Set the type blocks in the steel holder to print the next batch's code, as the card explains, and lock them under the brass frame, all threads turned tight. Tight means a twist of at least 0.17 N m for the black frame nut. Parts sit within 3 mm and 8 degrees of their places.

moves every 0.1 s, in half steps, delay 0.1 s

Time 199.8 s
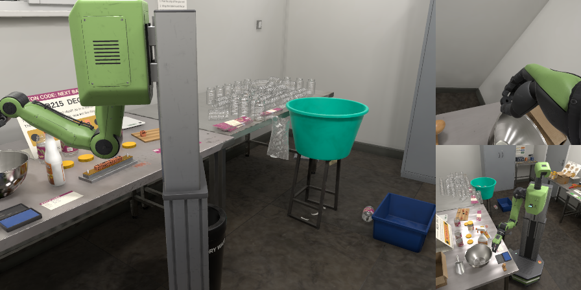C519 R306595511459591502409460488016t515530624i524561626m506562625r490543556e412593526

B500500509
B500500525
R500500498 B500500541
B500500555
R498502496 B500500564
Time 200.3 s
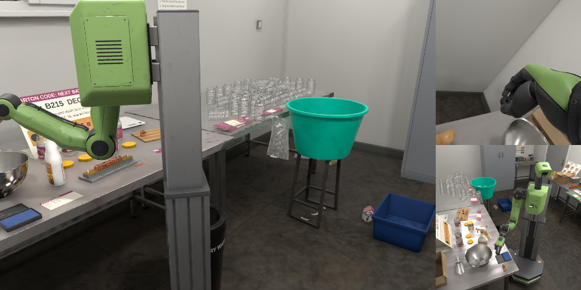C519 R304595498459591498411460480016t515530624i524561626m506562625r490543556e409593523

B500500568
B500500567
B500500562
B500500552
B501500538
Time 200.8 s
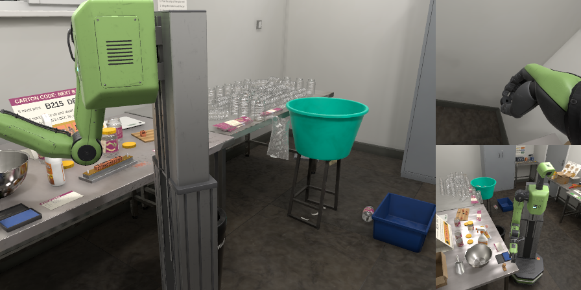C519 R304595462461591488418460459016t515530624i524561626m506562625r490543556e400593512

R502498502 B501500521
B498500507
R500500502 B488500500
B474500498
R506496503 B459500497
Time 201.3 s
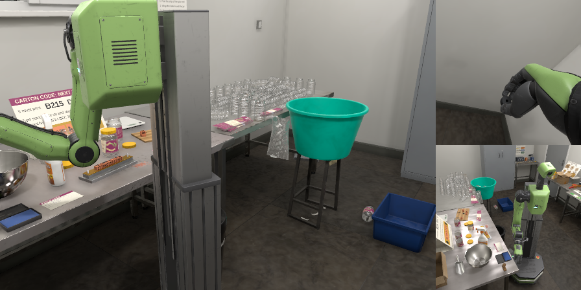C519 R308596455462591486421460454016t515530624i524561626m506562625r490543556e400593509

B449500496
B442500497
B439500498
B441500499
B446500499
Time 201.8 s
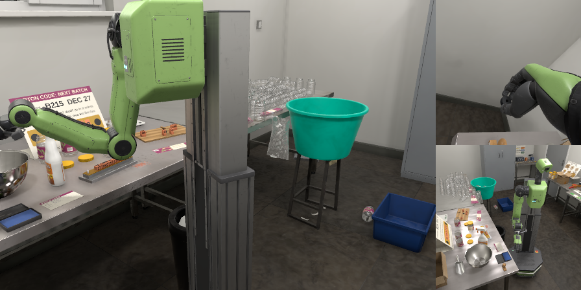C519 R334595470461591486421460455016t515530624i524561626m506562625r490543556e423593522

B456500499
B468501499
B482501499
hold
hold
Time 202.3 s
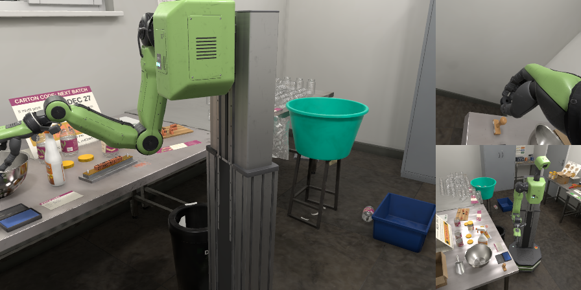C519 R350595479461591486421459455016t515530624i524561626m506562625r490543556e442593533

hold
hold
hold
hold
hold
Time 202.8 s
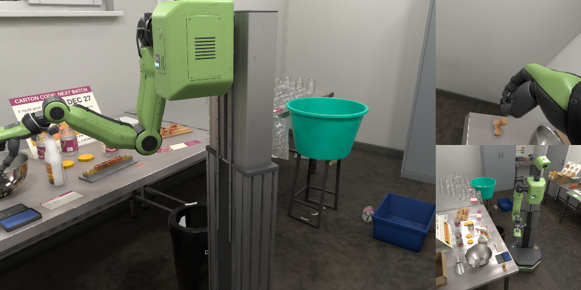C519 R349595479461591486421459455016t515530624i524561626m506562625r490543556e442593532

hold
hold
hold
R505506522500504500500 B500500500
R508516547498510498500
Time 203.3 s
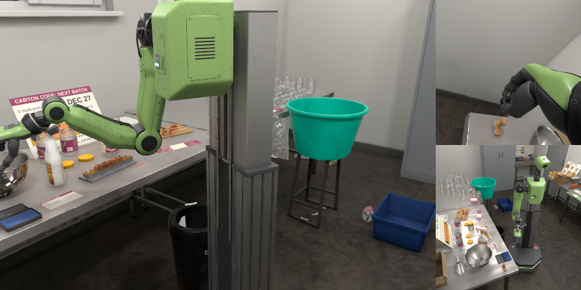C519 R349595479461591486420460455016t515530624i524561626m506562625r490543556e442593532

R511526571498512498500
R515530583499514496500
R518534591501514496500
R518532592503512496500
R520532594505510495500
